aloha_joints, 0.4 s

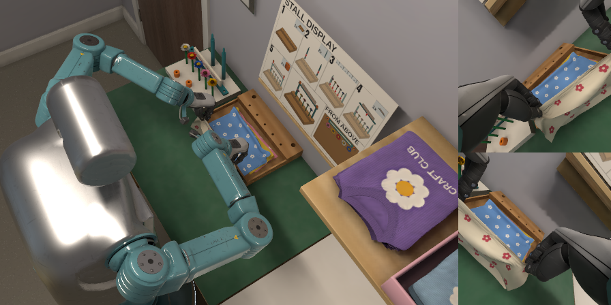R joints 69 7 -84 96 26 -92 84, 479 42 132, 0 0 -100, 100 0 0, 0, tips 14 34 123, 21 45 124, 5 44 124. L joints 66 58 -79 121 34 -69 69, 479 235 132, 0 0 -100, -100 1 0, 0, tips 12 -41 125, 22 -49 125, 4 -51 126. Torso joints 315. Base. Camera 64 -550 1399, 28 42 -86, 85 -53 2
[1.146, 1.013, -1.379, 2.106, 0.586, -1.208, 1.213, 0.00, 0.012, -0.041, 0.125, 0.022, -0.049, 0.125, 0.004, -0.051, 0.126, 1.204, 0.121, -1.460, 1.680, 0.450, -1.613, 1.467, 0.00, 0.014, 0.034, 0.123, 0.021, 0.045, 0.124, 0.005, 0.044, 0.124, 0.315, 0.000, 0.000, 0.000]

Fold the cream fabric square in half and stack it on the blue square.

[1.160, 0.953, -1.368, 1.977, 0.611, -1.157, 1.155, 0.00, 0.020, -0.078, 0.105, 0.018, -0.026, 0.112, 0.005, -0.037, 0.118, 1.231, 0.103, -1.458, 1.552, 0.474, -1.516, 1.417, 0.00, 0.019, 0.067, 0.108, 0.018, 0.025, 0.112, 0.005, 0.034, 0.118, 0.315, 0.000, 0.000, 0.000]
